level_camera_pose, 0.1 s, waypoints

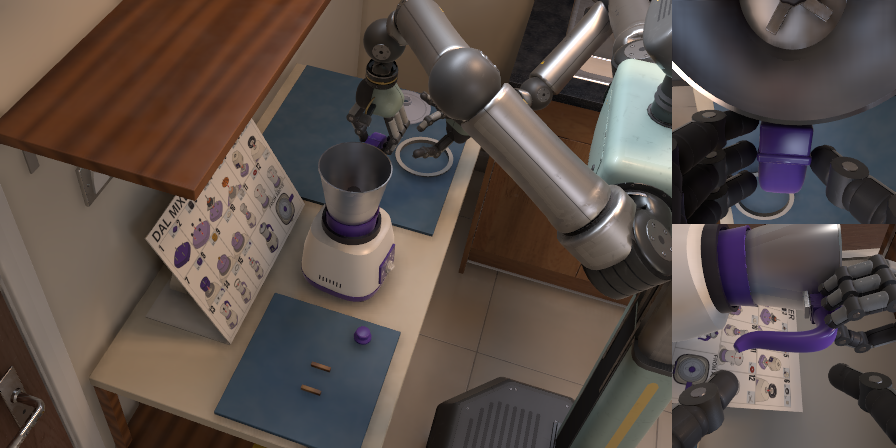R 232 1049 1209, -84 1 -54, 0 -100 -2, 56, tips 0 -38 145, 23 103 129, 0 35 147, -23 99 132. L 126 992 1140, 2 100 1, -90 1 43, 32, tips 0 25 144, 23 -24 146, 0 -25 147, -23 -24 147. Base. Camera 1291, 3 74 67, 100 -5 0
R558762552416501446500400498056t500500500i500500500m500500500r500500500 L531748535502600501410501543032t500500500i500500500m500500500r500500500 B500500500

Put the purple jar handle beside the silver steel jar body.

Rr500503496 L532748535502600502410501543038t500504500i500496500m500497500r500496500 B501500500
